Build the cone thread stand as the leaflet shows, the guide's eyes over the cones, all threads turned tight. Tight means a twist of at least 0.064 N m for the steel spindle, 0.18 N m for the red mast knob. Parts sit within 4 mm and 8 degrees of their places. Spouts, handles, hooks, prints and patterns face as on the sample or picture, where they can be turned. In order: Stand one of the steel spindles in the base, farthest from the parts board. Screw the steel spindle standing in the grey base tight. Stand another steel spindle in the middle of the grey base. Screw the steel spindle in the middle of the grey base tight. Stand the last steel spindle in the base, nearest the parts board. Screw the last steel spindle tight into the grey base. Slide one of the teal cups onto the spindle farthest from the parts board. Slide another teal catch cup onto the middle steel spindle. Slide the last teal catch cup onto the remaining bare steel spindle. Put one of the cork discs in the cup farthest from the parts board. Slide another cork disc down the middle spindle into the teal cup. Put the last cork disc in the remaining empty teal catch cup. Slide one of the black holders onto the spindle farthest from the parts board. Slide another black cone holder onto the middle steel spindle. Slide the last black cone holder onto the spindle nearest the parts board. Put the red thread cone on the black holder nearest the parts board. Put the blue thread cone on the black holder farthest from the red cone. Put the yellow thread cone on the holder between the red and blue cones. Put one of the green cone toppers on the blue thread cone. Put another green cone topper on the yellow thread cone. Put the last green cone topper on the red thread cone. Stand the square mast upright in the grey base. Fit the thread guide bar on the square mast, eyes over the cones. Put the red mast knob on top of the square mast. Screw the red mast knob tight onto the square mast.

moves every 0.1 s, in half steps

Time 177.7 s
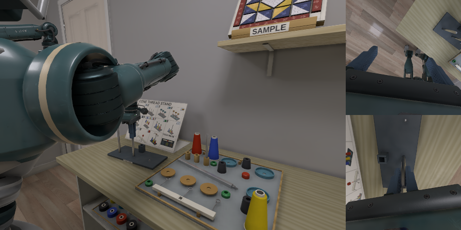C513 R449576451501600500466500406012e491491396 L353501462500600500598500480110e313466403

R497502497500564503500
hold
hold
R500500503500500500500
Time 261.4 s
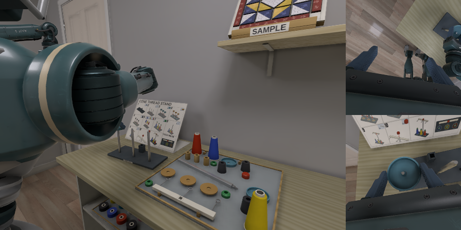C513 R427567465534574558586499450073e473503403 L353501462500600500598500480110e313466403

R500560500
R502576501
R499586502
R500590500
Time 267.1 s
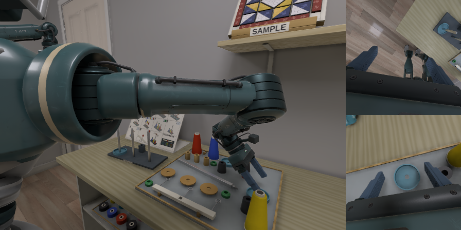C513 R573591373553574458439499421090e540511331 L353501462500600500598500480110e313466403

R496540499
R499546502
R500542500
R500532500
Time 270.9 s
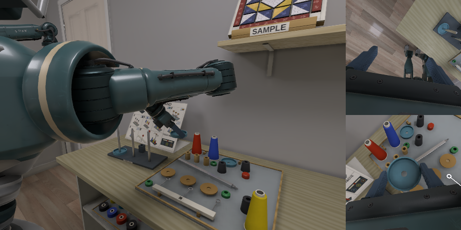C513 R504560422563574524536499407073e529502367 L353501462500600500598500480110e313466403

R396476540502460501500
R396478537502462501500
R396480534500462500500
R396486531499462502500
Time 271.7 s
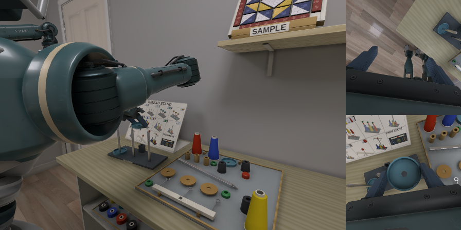C513 R459555436540574553580500440073e508497388 L353501462500600500598500480110e313466403

R443520511500478500500
R465522507500488500500
R485516502
hold
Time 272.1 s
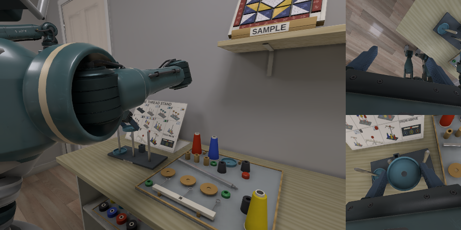C513 R450559437534574558586500449073e503499392 L353501462500600500598500480110e313466403

hold
hold
hold
R498500530
R494500559
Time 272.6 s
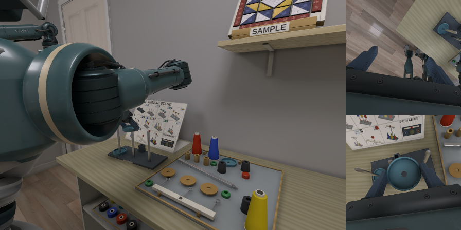C513 R450559440534574558586500449073e502499392 L353501462500600500598500480110e313466403

R492504564499498502500
R491506556
R497508537500500500500
R498512517
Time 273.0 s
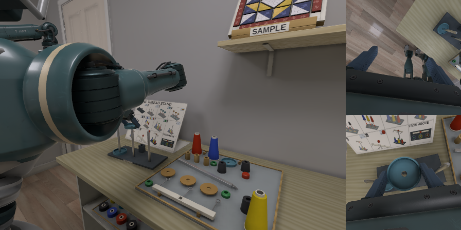C513 R449560451534575557586500449073e498501395 L353501462500600500598500480110e313466403

R498516506
R499518502
R500522500
R500528500
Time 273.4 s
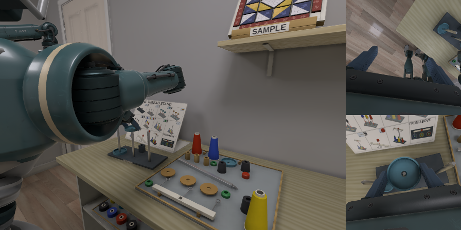C513 R448564452534575557586499449073e498503395 L353501462500600500598500480110e313466403

R500542500e497518503
R500560500e493528505
R500576500e488540505
R499586502e488546505
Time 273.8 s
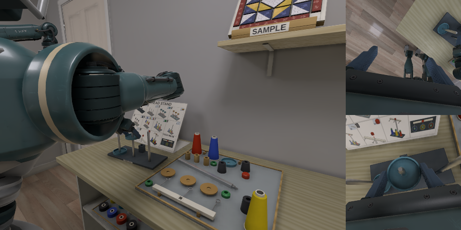C513 R448577452534575557586499449073e496509396 L353501462500600500598500480110e313466403

R499588502e486548504
R499588502e480550504
R499582502
R499570502
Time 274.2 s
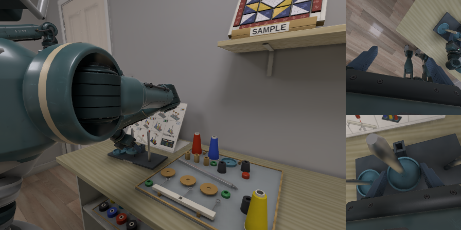C513 R449595452534575557586499449073e492520397 L353501462500600500598500480110e313466403

R499544502
R499520502500500500511
hold
hold
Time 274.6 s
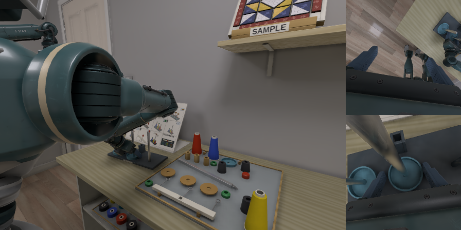C513 R448601453534574558586499450084e491523397 L353501462500600500598500480110e313466403

hold
hold
hold
R504486498
R504468498
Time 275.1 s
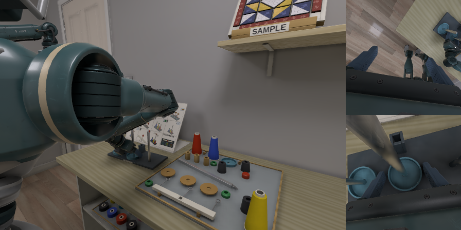C513 R448599452534574557586499450084e491523397 L353501463500600500598500480110e313466403

R502440501
R501422498
R501404498e521440497
R507394498499498502500e524432494
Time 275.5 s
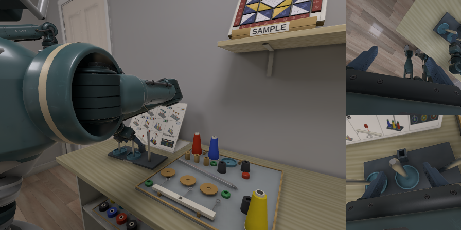C513 R449581452534575557586500450084e495514397 L353501462500600500598500480110e313466403

R520392496499496502500e537430482
R534396495497492500500
R552406492497488500500
R567418490497486500500
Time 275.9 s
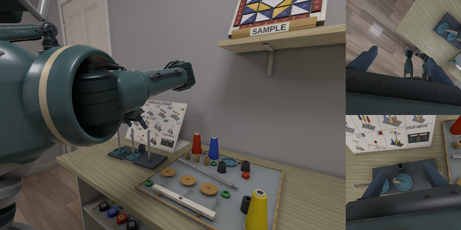C513 R457560451529576558590499456084e506500390 L353501462500600500598500480110e314467403

R583436487496482502500
R594452486494480500500e585474415
R601468485496478502500e580486405
R604480484497476500500
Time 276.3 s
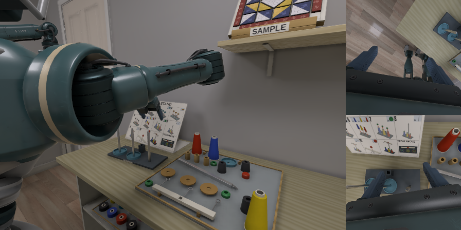C513 R478550448519578559595499470084e524494372 L353501462500600500598500480110e313466403

R605494483497476500500
R607502484497476500500
R607512484497476500500
R605518486500476500500e531522413
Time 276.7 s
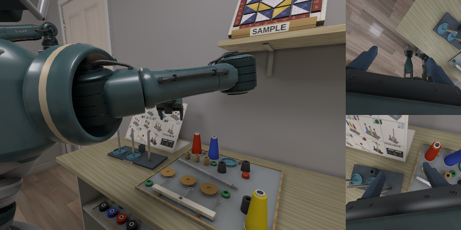C513 R500551444507579560599500488084e536499350 L353501462500600500598500480110e313466403

R603526486500476500500e523522422
R601530485502476501500e515518431
R600536483502476501500e510520443
R598538485503478500500
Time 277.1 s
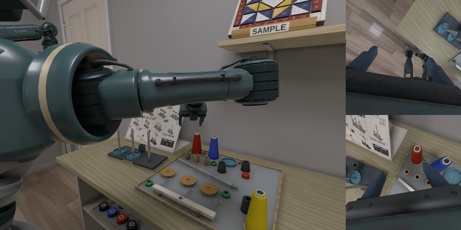C513 R522558441495579561600502505084e540504335 L353501462500600500598500480110e313466403

R597546486504478498500
R594550486504478498500
R591554487503478500500
R588558487503478500500
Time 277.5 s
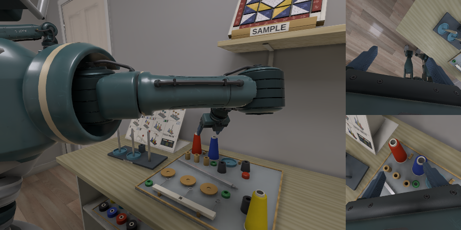C513 R543569438486577562598502521084e540508331 L353501462500600500598500480110e313466403

R586562487506478500500
R581564489506480500500
R573562489506484500500
R560556492506486500500
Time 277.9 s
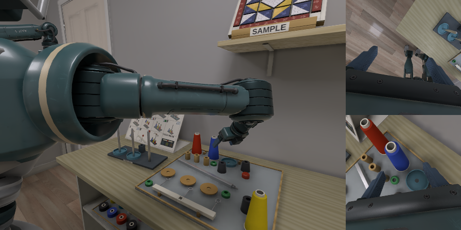C513 R559583435477575562594501534084e539514338 L353501462500600500598500480110e313466403

R545544494504490498500
R530530497503494500500
R515514498
hold
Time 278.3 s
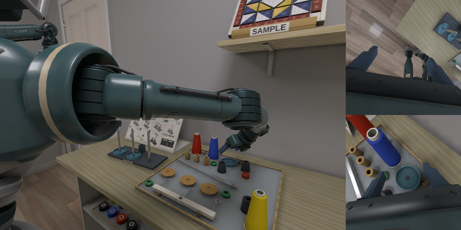C513 R565588434474574562593501538084e538519344 L353501462500600500598500480110e313466403

R500500500
hold
R501504498
R503514497500500497500
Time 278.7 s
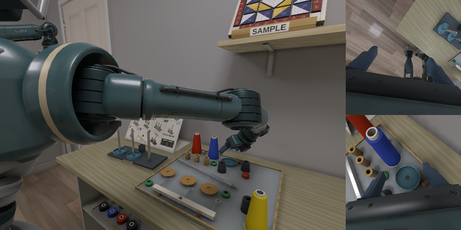C513 R565589434474574562593500538084e538519344 L353501462500600500598500480110e313466403

R504526498500500494500
R504542498
R503550500
R500546500
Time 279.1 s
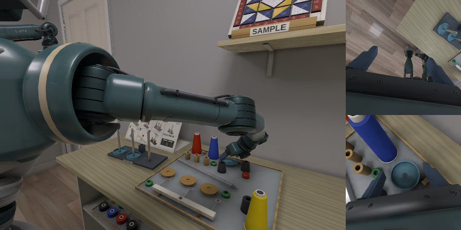C513 R566598434476575562593498538084e536524346 L353501462500600500598500480110e313466403

R500534500
R500520500
R500510500
hold
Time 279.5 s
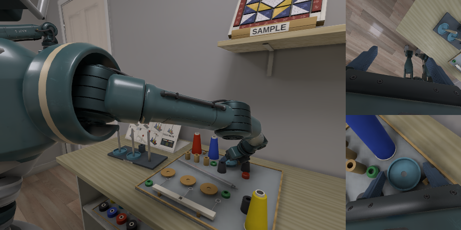C513 R566602433476575562593498538084e535527349 L353501462500600500598500480110e313466403

R500502500
R499500502500500500494
R500500500
R500500500500500500494
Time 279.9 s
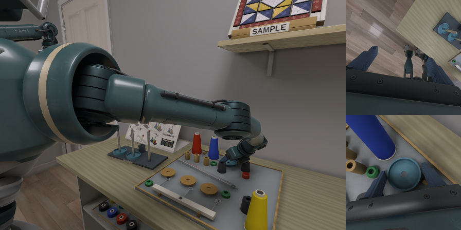C513 R566602434476575562593498538076e535527349 L353501462500600500598500480110e313466403

R500500500500500500494
R500500500500500500494
R500500500500500500494
hold
R500500500500500500494
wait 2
R500488500
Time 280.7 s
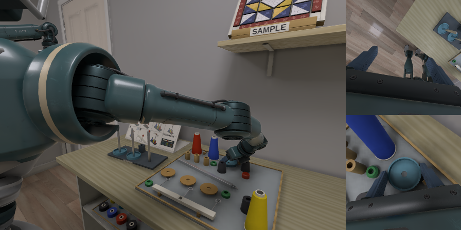C513 R566602434476575562593498538073e535527349 L353501462500600500598500480110e313466403

R500474500
R500454500
R496438499e515456476
R491418498500502500500
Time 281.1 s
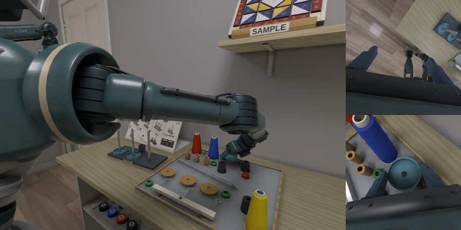C513 R565593434476575562593498538073e537521345 L353501462500600500598500480110e313466403

R484406497499506502500
R469402496499510502500
R451406495500514500500
R436416494500520500500
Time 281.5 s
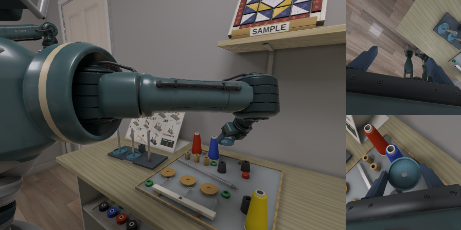C513 R559573433481575563595498531073e540510332 L353501462500600500598500480110e313466403

R422426493499524502500
R412442492499528502500
R404454491500530500500
R399466491502532501500
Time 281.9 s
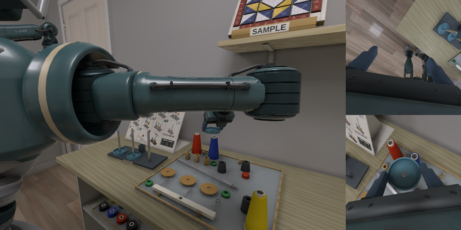C513 R541559431494575566599498511073e540508321 L353501462500600500598500480110e313466403

R397476490500534503500
R396484492500534503500
R394488490500536500500
R394494490500536500500
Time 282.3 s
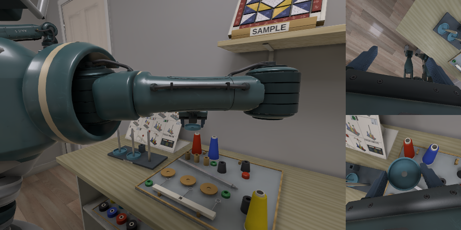C513 R518555429511575566599498486073e540507324 L353501462500600500598500480110e313466403

R396498489502536501500e496484584
R396504489502536504500e487480606
R396508489500534503500e477482623
R394512487499534502500e459486642
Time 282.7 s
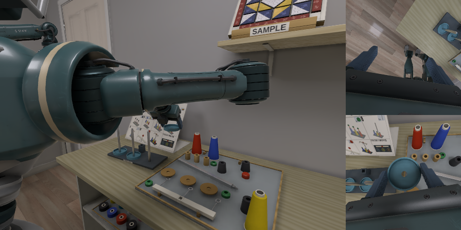C513 R495555427527574561592499461073e538504345 L353501462500600500598500480110e313466403

R397514487500534500500e439492649
R407514488502532501500e432498632
R419514490500528503500
R438512491499520502500
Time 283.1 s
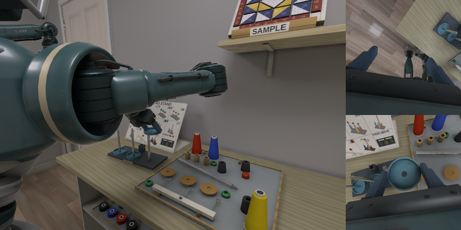C513 R475558424540574554581499441073e524503374 L353501462500600500598500480110e313466403

R460508494500514500500
R481506497
R493502499
hold
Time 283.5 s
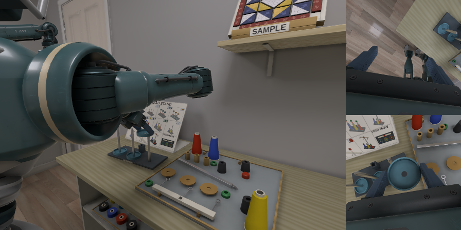C513 R470559423544574552577499436073e518505381 L353501462500600500598500480110e313466403

hold
R504500532499500502500
R506502563
R505504571
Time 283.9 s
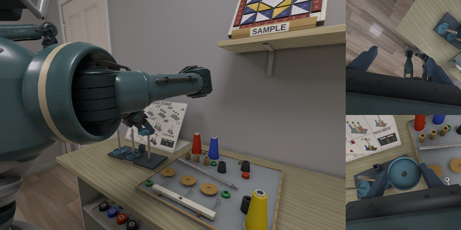C513 R470559430543574551577499436073e517505381 L353501462500600500598500480110e313466403

R504504559500500500500
R501504538
R501506520
R500512506
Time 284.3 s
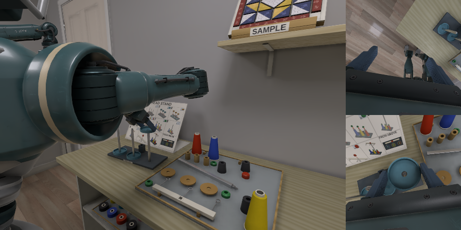C513 R471561439543574551576499436073e515506383 L353501462500600500598500480110e313466403

R500518500
R500522500e499506502
R500528500e497506503
R500542500
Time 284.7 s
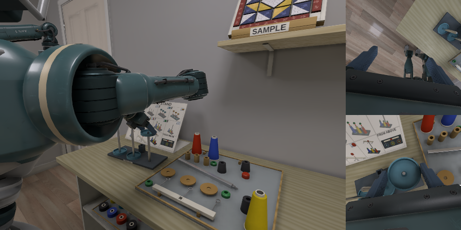C513 R471565439543574551577499436073e515507384 L353501462500600500598500480110e313466403

R500560500
R499576502
R499584502
R499590502
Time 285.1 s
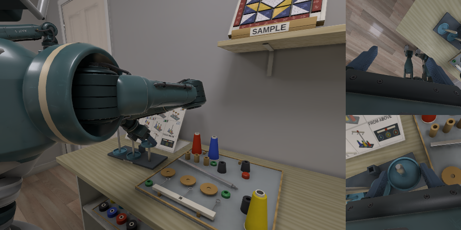C513 R471581439544574551577499436073e513516385 L353501462500600500598500480110e313466403

R499590502e483542507
R499582502
R499570502
R499544502
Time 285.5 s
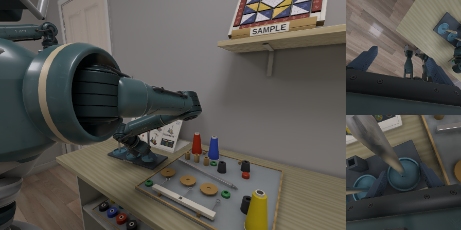C513 R471598439543574551577499436073e510525386 L353501462500600500598500480110e313466403

R499516502499500502511
R499504502499500502500
hold
R500500500
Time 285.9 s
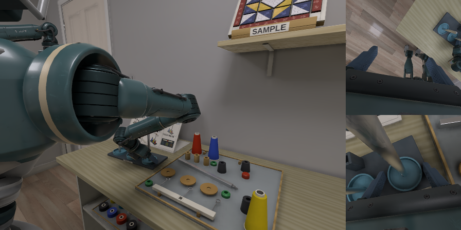C513 R471601439543575550577499436084e509526386 L353501463500600500598500480110e313466403

hold
hold
hold
R494488492500502500500
